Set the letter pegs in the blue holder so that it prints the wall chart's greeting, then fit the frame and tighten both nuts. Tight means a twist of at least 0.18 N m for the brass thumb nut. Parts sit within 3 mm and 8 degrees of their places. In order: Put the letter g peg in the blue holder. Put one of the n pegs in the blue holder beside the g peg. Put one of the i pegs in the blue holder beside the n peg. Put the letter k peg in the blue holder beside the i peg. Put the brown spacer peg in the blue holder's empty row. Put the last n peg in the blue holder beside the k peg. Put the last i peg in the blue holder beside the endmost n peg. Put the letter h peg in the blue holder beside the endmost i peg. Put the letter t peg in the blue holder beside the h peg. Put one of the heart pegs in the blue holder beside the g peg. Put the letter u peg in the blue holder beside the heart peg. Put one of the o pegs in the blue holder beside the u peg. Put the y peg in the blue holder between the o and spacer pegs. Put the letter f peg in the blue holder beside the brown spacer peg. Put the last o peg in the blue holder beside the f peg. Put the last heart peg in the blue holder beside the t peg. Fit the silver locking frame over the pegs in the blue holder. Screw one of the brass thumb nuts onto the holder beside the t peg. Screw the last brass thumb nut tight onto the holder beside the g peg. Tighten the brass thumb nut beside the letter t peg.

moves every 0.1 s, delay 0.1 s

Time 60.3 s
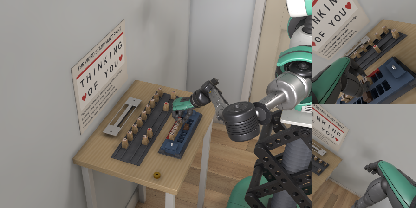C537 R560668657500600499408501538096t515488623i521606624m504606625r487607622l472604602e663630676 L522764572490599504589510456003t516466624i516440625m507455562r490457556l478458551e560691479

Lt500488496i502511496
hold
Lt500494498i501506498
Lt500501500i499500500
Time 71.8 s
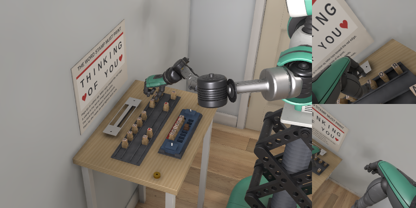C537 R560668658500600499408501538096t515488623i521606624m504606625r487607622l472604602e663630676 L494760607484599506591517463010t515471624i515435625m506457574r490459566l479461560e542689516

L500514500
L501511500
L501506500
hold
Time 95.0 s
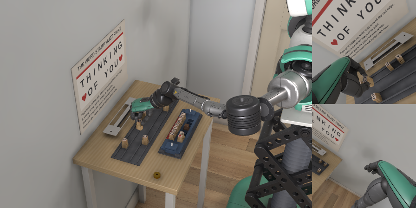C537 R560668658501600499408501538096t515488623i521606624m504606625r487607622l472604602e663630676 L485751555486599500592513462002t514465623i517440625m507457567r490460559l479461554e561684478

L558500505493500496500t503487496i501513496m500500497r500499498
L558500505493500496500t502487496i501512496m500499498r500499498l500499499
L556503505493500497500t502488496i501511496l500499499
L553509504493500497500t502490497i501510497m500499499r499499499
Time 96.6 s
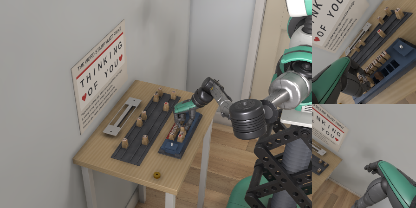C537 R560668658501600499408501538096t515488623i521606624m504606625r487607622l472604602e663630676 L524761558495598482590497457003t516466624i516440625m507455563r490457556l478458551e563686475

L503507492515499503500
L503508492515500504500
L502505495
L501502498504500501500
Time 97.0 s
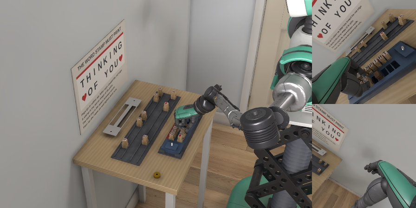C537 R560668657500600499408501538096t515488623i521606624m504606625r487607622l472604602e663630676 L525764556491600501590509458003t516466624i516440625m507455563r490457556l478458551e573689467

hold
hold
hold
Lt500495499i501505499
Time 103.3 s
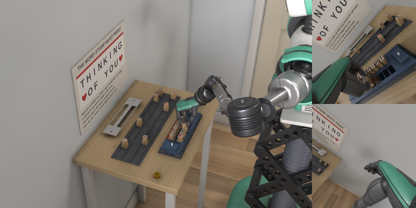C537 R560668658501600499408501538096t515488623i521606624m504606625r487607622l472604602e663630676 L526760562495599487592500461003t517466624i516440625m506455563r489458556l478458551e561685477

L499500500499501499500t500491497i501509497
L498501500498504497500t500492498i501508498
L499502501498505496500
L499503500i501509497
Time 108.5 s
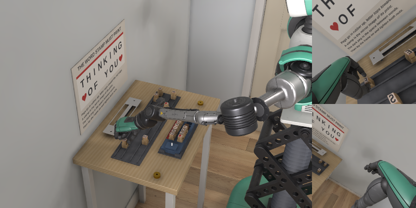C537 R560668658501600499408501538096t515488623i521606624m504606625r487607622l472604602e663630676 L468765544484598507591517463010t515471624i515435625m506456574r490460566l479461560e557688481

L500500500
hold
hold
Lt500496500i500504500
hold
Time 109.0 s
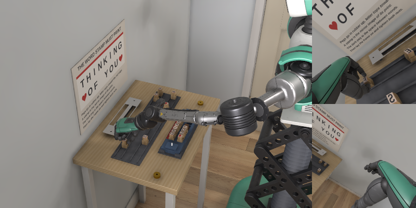C537 R560668658501600499408501538096t515488623i521606624m504606625r487607622l472604602e663630676 L468765544484598507591517463010t515471624i515435625m506456574r490460566l479461560e557688482

hold
Lt501498500i501503499
Lt501488497i502513496m500500498r500500498l500500498
Lt503479492i504521491m500500497r500500497l501500497
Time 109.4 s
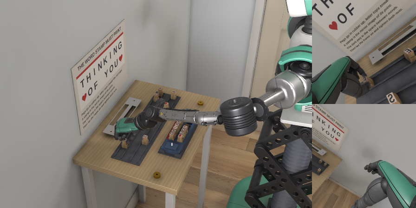C537 R560668658501600499408501538096t515488623i521606624m504606625r487607622l472604602e663630676 L468765544484598507591517463005t515468624i516439625m506456574r490460566l479461559e557688482

L500492500t503477491i504521491
L500478500t502478492i503520492m500500497r500500497l501499497
L508467504499500500500t502481493i500519493m500500497r500500497
L522466510497500499500i498518493m501500497l500500498
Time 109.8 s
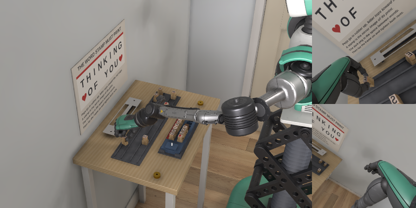C537 R560668658501600499408501538096t515488623i521606624m504606625r487607622l472604602e663630676 L468760544484598507591517463002t513466623i519441625m506456570r490460562l479460556e558687481

L536475517495500498500t505484494i501516494m501500497r500500497l500500498
L547487522494500497500t504487496i502512496m500500497l500500498
L553496525494500497500t504490497i502509497m500500497r500499497l500499498e505496495
L555500526494500497500t502492498i501507498m500500497l500499498
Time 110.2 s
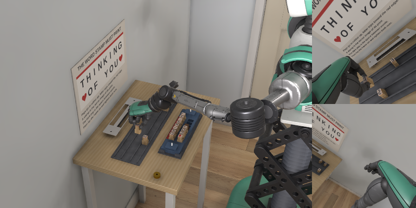C537 R560668658501600499408501538096t515488623i521606624m504606625r487607622l472604602e663630676 L484751551486599500591513462003t515466624i516441625m507456566r490460559l479460553e562685476

L555500525494500497500t501493498i501506498m500500497r500499498
L555500525494500496500t500494498m500499498r500499499l500499499
L555500526494500497500i501505498
L556501526494500497500t501492498i501507498r499499499e486495516
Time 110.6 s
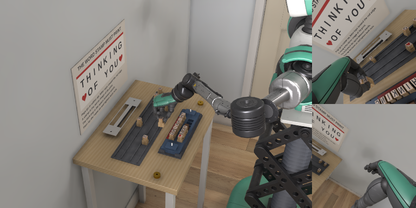C537 R560668658501600499408501538096t515488623i521606624m504606625r487607622l472604602e663630676 L509751561490599491592506461004t516467624i516440625m507455563r490459557l478459551e562684477

L554503525494500497500t501489497i501510497r499499499e483493519
L551507524495500497500t502485495i502513495e480494526
L539514518496500497500i502514495r500499499e482500525
L521522509t501486496i502513496
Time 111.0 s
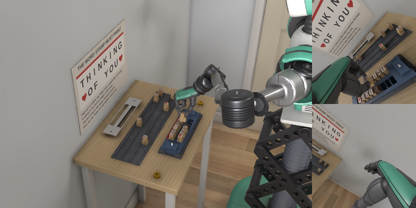C537 R560668658501600499408501538096t515488623i521606624m504606625r487607622l472604602e663630676 L528754570493599484592500461003t516466624i516441625m507455563r490458556l478458551e555682486

L506521503
L501512500
Lt501488496i502512496
Lt501491497i502509497
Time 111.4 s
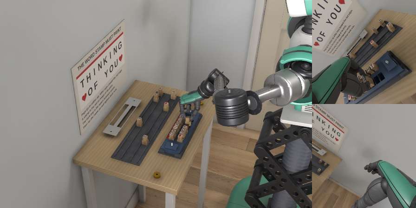C537 R560668658501600499408501538096t515488623i521606624m504606625r487607622l472604602e663630676 L530760571494598484592499461003t516466624i516440625m507455563r490457556l478458551e553684488

Lt501494498i501507498
Lt501495499i501505499
L499502500500501501500m500500501r500500501
L499504499l501500501
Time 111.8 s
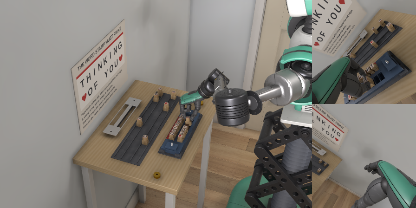C537 R560668658500600499408501538096t515488623i521606624m504606625r487607622l472604602e663630676 L530760571494598484592499460004t516467624i516440626m507455563r490457556l478458551e553684488

L499504501t500495498i500505498m500500502r500500502l501501501
L499502502502501500500t500497499i500504499m500501502r500501502l501501502
L500502500506501501500t500498499i500503499m500501503r500501503l500501502
L501504495511500503500t500496499i500504499m500501503l500501502
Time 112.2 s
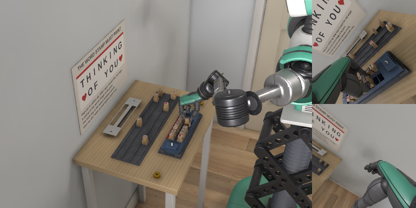C537 R560668658501600499408501538096t515488623i521606624m504606625r487607622l472604602e663630676 L530761572493599485591500459004t516467624i516439626m507456565r490458558l479459553e553685488

L502507492514500504500t500493498i501507498m500500501r500500501l500500501
L503508492515500503500t500492498i501508498m500499499r500499498l500499499
L502506495510500502500t501492498m500499498l500499498
Lt501492498m500500497r500499497
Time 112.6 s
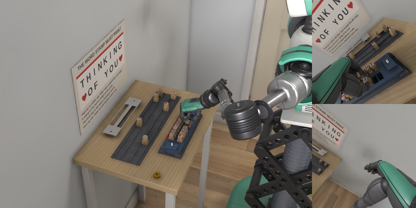C537 R560668657500600499408501538096t515488623i521606624m504606625r487607622l472604602e663630676 L530764569489599504591511461004t515467624i516440625m507456566r490458559l478459553e560689478

L500500500t501493498m500499498l500499498
Lt501494499i501506498
Lt501495499i501505498l501500500
Lt501496499i501504499m500501502r500501501l501501502
Lt500496499r500501502
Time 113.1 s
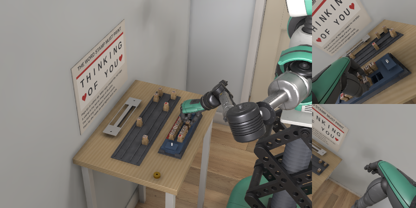C537 R560668658501600499408501538096t515488623i521606624m504606625r487607622l472604602e663630676 L530764569488599505591513461004t515467624i516440625m507455564r490457557l478458551e562689477

Lt500495499i500505499m500501503r500501502
L500501500
Lt500496499l500500501
Lt500497499i500504499r500500501
Lt500498499i500503499m499500502r500500502l500501502
Li500502499r500501502
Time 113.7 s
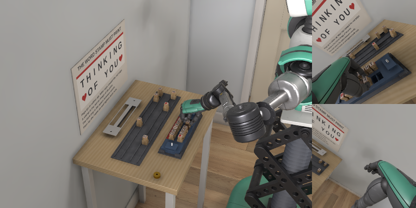C537 R560668658500600499408501538096t515488623i521606624m504606625r487607622l472604602e663630676 L530764569488599505591513461004t515467624i515439626m507456567r490458559l478459554e562689477

Lt500499500i500501500m500500501r500500501
Lt500500501i500501500m501500499r500500499l500499499
Lt500501500i500499500l500499499
Lt500501500i500499500
Lt500502500i500498500r500500499
Lt500503500i499497500
Lr500500501
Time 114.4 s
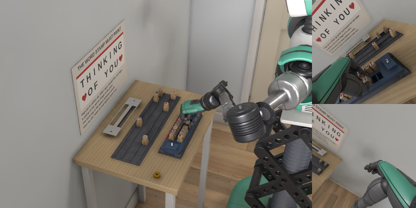C537 R560668658501600499408501538096t515488623i521606624m504606625r487607622l472604602e663630676 L530764569489599505591513461007t515469624i515437626m507456568r490459559l478459554e562689477

Lt500501500i500498500m499500502r500500502l500500502
Lm499499503
Lm499499503r500500502
L500494500m500500502r500500502l500500501
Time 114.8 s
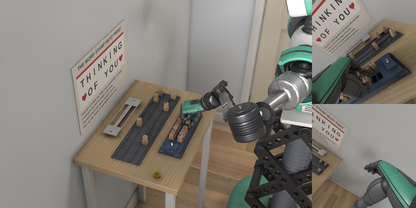C537 R560668658500600499408501538096t515488623i521606624m504606625r487607622l472604602e663630676 L530764569488599505591513461010t515471624i515435626m506456570r490459561l478459556e562689477

L500485500m500500502
L498479502m500501503r500501503l500500501
L495480507m500500502
L489486517m500500502r500501502l501502503e485490517
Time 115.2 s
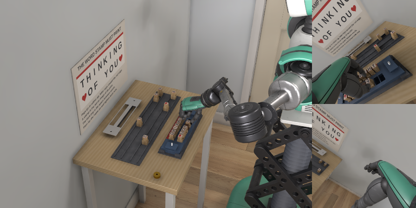C537 R560668658501600499408501538096t515488623i521606624m504606625r487607622l472604602e663630676 L530760569488599505591513461010t515471624i515435626m506456572r490459563l478459557e563688476

L481494529
L475499538500500501500r500500501
L473501542
L473500543501499502500
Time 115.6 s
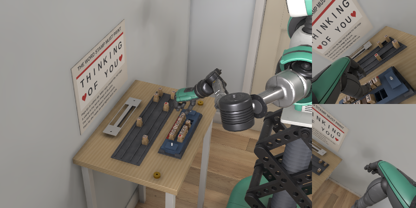C537 R560668658500600499408501538096t515488623i521606624m504606625r487607622l472604602e663630676 L523756580488599505591513461010t515471624i515435626m506456574r490460565l479461560e554685486

L473500543e478497546
L473500543501500502500
L472499543501500502500
L472500543
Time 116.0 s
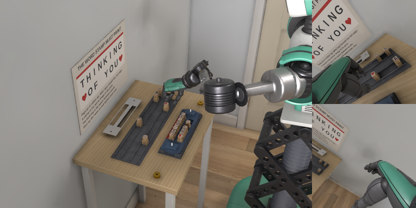C537 R560668658500600499408501538096t515488623i521606624m504606625r487607622l472604602e663630676 L512756597487599506591514461010t515471624i515435626m506456574r490460566l479461560e545684504

L472501542501500502500e492503542
L476504536501500502500
L483510526
L491512515
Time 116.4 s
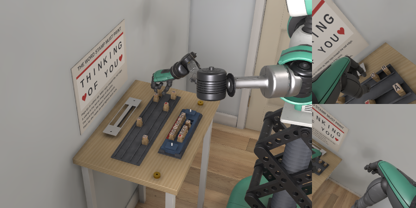C537 R560668658501600499408501538096t515488623i521606624m504606625r487607622l472604602e663630676 L500757615485599506591516462010t515471624i515435626m506456574r490460566l479461560e542687524

L496507506
hold
hold
L500500499
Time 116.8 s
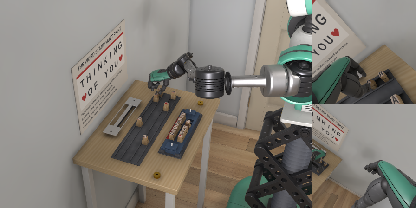C537 R560668658501600499408501538096t515488623i521606624m504606625r487607622l472604602e663630676 L499760618485599506591517462010t515471624i515435626m506456574r490460566l479461560e541688526

L500501499
L500506500
L500511500
L500513500
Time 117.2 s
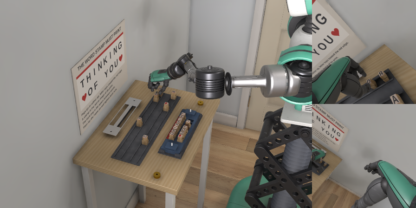C537 R560668658500600499408501538096t515488623i521606624m504606625r487607622l472604602e663630676 L499761618484599507591517462010t515471624i515435626m506456574r490460566l479461560e541689526

L500511500
hold
hold
hold
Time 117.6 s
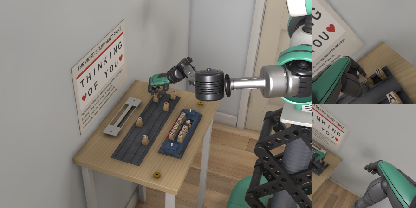C537 R560668658501600499408501538096t515488623i521606624m504606625r487607622l472604602e663630676 L499765618484599506591517462010t515471624i515435626m506456574r490460566l479461560e542691526

hold
L500500500
Lt500499500i500503500
Lt501491498i501510497m500500499r500500499l500500499
Lt500498500i500504500m500500501r499500500l500499500
Lt501494498i501506498m500501500
Lt501486495i502514495m500500498r500499498l500499498
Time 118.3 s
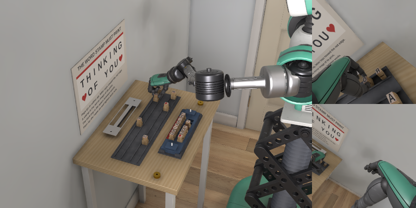C537 R560668658501600499408501538096t515488623i521606624m504606625r487607622l472604602e663630676 L499765618484599507591517462005t515468624i516439625m507456574r490460565l479461559e542691526

Lt502478492i504522491m500500497r500500497
L500492499t502480493i504519492m500500497l501500497
L500478499t502480493i503520492m500500497r500500497l501499498e499487497
L505467494499499500500t502481493i501518492m500500497r500500497l501499498e499480492
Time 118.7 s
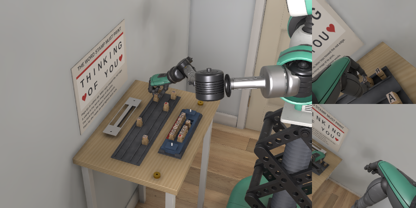C537 R560668658501600499408501538096t515488623i521606624m504606625r487607622l472604602e663630676 L499765618484599507591517462003t515466624i518441625m507456571r490460563l479460557e542691526

L514466483496499499500t503482493i501517493m500500497l500500498e501477482
L523474471494500497500t503484494i503515494m500500497r500500497l500500498e503481474
L530486461493500497500t503485495i503514495m500500497l500500498e505486468
L535497455493500496500i502513495m500500497r500499497l500499498e507491465
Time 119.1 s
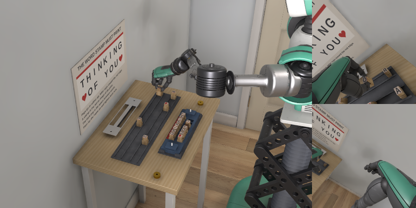C537 R560668658500600499408501538096t515488623i521606624m504606625r487607622l472604602e663630676 L504752612485599503591514462003t515467623i516441624m507456568r490460560l479460555e542683519

L536500453492500496500m500500497l500499498e509492463
L536500453492500496500t502486495r500499498l500499498e511494464
L537501453492499496500e512497466
L536503455493499497500m500499499r500499499e514501466
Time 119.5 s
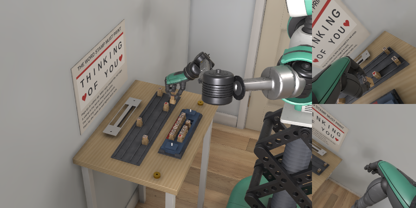C537 R560668658501600499408501538096t515488623i521606624m504606625r487607622l472604602e663630676 L518751593490599493592507461003t515467624i516441624m507456564r490459557l478458552e545679505

Re500499500 L534508457493500497500t502484495i502514495e514503469
L525513468495500497500
L515525482i503515495r499499499
L504519496
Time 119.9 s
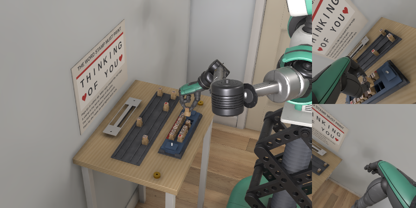C537 R560668658501600499408501538096t515488623i521606624m504606625r487607622l472604602e663630676 L531755576493599485592500461003t515467624i516441625m507455563r490458556l478458551e550680492

L500512500
L500503500499500500500t502486496i501513495r500499500
Lt503488496i501511495
Lt503489496i501510496
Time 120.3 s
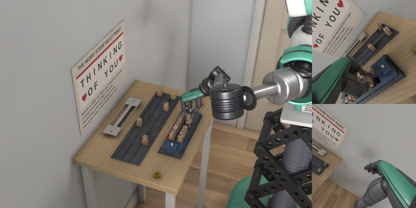C537 R559668658501600499408501538096t515488623i521606624m504606625r487607622l472604602e663630676 L532760575494598484592499461003t515467624i517441625m507455563r490457556l478458551e550683493

Lt502490497i501509497
Lt502486496i502513496
L499500501t502482494i503517494
L499499501
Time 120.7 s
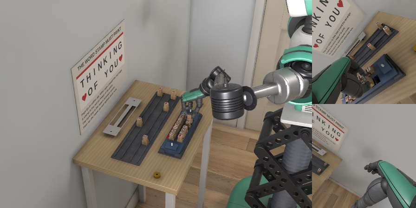C537 R560668658501600499408501538096t515488623i521606624m504606625r487607622l472604602e663630676 L532760575494598483592499461004t516467624i516441625m507455563r490457556l478458551e550683493

L500499501t501483494
Lt501485495i501515495
Lt501486495i501513495
Lt501487496i501512496
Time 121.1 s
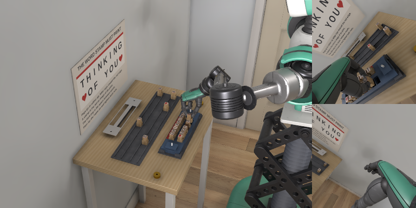C537 R560668658501600499408501538096t515488623i521606624m504606625r487607622l472604602e663630676 L532760575494598483592499461003t516466624i516441625m507455563r490457556l478458551e550683493

Lt501490497i502510497
L500501499
L499502499499501499500t501491498i502509497
L500503499t501492498i501508497
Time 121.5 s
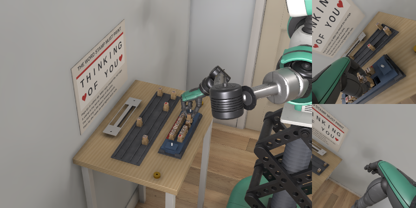C537 R560668658501600499408501538096t515488623i521606624m504606625r487607622l472604602e663630676 L532760575494598483592499461004t516467624i516440625m507455563r490457556l478458551e550683493

L500504500499500499500t500493498
L499503502i500506498
L498502503501500500500i501507498
L500502500506500502500t501490497i501509497
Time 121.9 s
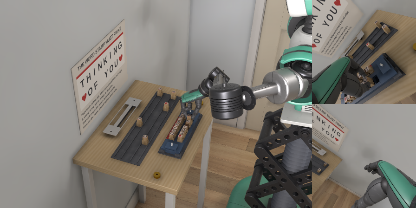C537 R560668658501600499408501538096t515488623i521606624m504606625r487607622l472604602e663630676 L532761575495598482592497461004t516467624i516441625m507455563r490457556l478458551e550683494

L502504495511500503500
L502507492514500503500i501510497
L502508492514500503500t502489497
L501506495510500502500
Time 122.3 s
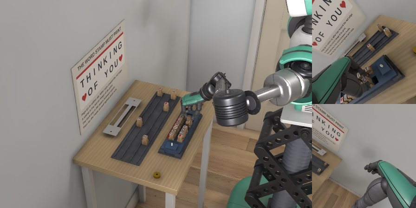C537 R560668658500600499408501538096t515488623i521606624m504606625r487607622l472604602e663630676 L532763575492600494592505461004t515467624i516441625m507455563r490457556l478458551e553686487

L501502498t501490497
hold
Lt500491497i501509497
Lt500492498
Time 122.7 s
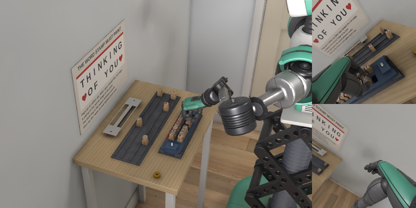C537 R560668658500600499408501538096t515488623i521606624m504606625r487607622l472604602e663630676 L532764574490599503592510461004t516467624i516440625m507455563r490457556l478458551e557688482

Lt501496499i501504499
Lt501500500i500501500
Lt500501500i500499500
Lt500502500i500499500
Lt500502500i500498500
Lt500502500
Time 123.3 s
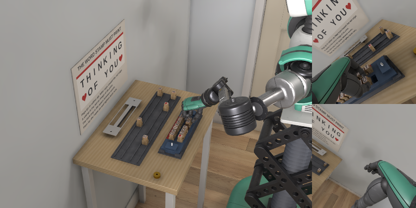C537 R560668658501600499408501538096t515488623i521606624m504606625r487607622l472604602e663630676 L532765574491600503592510461007t516469624i516439625m507455563r490457556l478458551e557688482

hold
Li500498500m500502503r500502503l501502503
L500494500m500503505r500503504l500501503
L500485500t500501500m500501507r500502507l501502505e502492498
L498479502l500500503
L494480507m500500504r500500504l500500503
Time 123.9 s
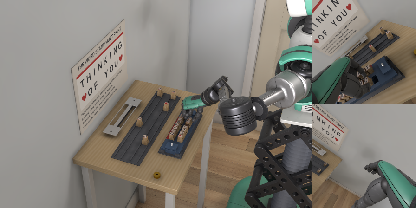C537 R560668658501600499408501538096t515488623i521606624m504606625r487607622l472604602e663630676 L532761574491600503592510461009t515471624i516436625m507457569r490460562l478460556e557686482

L487487515m499500502l500500502
L479494526500500502500m499500502r500500502
L473499534501500503500m500500502r500500502
L470500538502500503500i499500500m500500502l501500501e479498536
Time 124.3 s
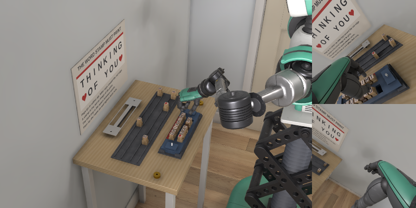C537 R560668657500600499408501538096t515488623i521606624m504606625r487607622l472604602e663630676 L527756579490599503592511461010t515471624i516436625m506457572r490460564l478460558e554684487

L469500538502500503500m500499502e481496538
L469500537502500503500
L474504532502500503500l500501501
L482510523
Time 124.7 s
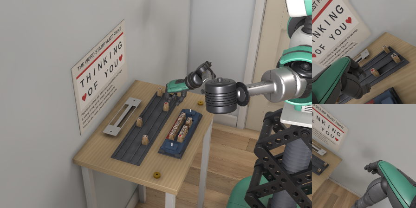C537 R560668658501600499408501538096t515488623i521606624m504606625r487607622l472604602e663631676 L515757595486599505591515462010t515471624i515435626m506457574r490460566l479460559e546683502

L489512513501500502500
hold
hold
hold
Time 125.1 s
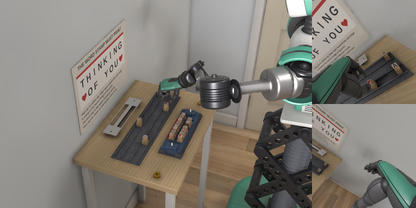C537 R560668658501600499408501538096t515488623i521606624m504606625r487607622l472604602e663630676 L509760602484599506591517462010t515471624i515435626m506457574r490460566l479461560e544686509

hold
hold
hold
L500506500
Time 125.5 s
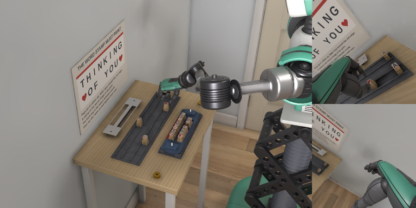C537 R560668658501600499408501538096t515488623i521606624m504606625r487607622l472604602e663630676 L509760601484598506591517462010t515471624i515435626m506457574r490460566l479461560e544686509

L501511500
L501513500
L500511500
hold
